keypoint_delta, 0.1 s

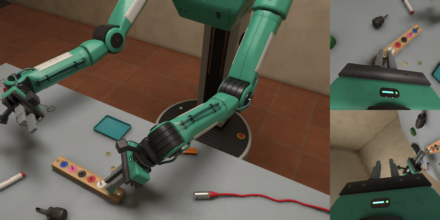R -361 550 542, 46 -11 -88, 42 90 12, 26. L -148 682 450, -72 67 -16, -21 0 98, 13. Camera 735, 0 68 74, 100 0 0

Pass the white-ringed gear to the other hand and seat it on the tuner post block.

R500500500 L500504500503499488498500512
